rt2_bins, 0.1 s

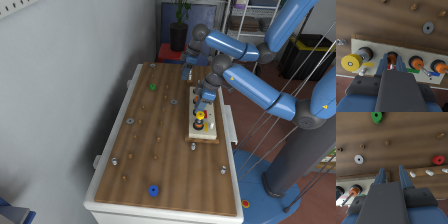R 528 -186 101, 24 2 -97, 6 -100 0, 39. L 456 44 82, 24 0 -97, 1 -100 0, 25. Base. Camera 541 684 654, 5 -72 -69, -100 -10 2

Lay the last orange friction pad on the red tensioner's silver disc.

0 128 128 128 128 128 128 148 128 128 128 128 128 128 148 128 128 128
